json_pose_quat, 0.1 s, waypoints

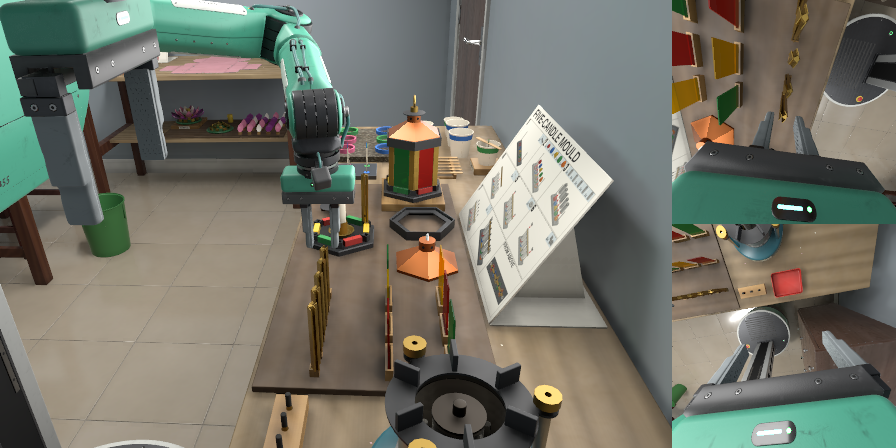R 404 -297 433, 0 0 -100, 0 -100 0, 110. L 501 112 153, 1 0 -100, -100 1 -1, 30. Base. Camera 594 -660 575, -8 89 -45, 100 7 -3
{"right": {"position": [0.404, -0.297, 0.433], "rotation": [0.001, -1.000, 0.000, 0.001], "gripper": 0.110}, "left": {"position": [0.501, 0.112, 0.153], "rotation": [0.003, -0.703, 0.712, -0.004], "gripper": 0.030}, "base": [0.000, 0.000, 0.000]}

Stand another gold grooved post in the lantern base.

{"right": {"rotation": [0.000, -1.000, 0.000, 0.000]}, "left": {"position": [0.501, 0.112, 0.121], "rotation": [-0.001, -0.708, 0.707, -0.004]}}
